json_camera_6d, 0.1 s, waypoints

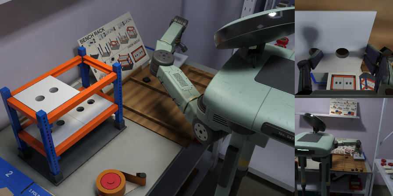R 106 -206 1799, -23 68 70, -49 54 -69, 98. Base. Camera 1043, 2 -78 -63
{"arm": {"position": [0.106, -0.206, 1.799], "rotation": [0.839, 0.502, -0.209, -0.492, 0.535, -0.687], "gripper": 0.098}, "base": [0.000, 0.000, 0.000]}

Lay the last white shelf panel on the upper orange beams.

{"arm": {"position": [0.101, -0.215, 1.786], "rotation": [0.840, 0.502, -0.208, -0.491, 0.538, -0.685], "gripper": 0.089}, "base": [0.000, -0.001, 0.000]}
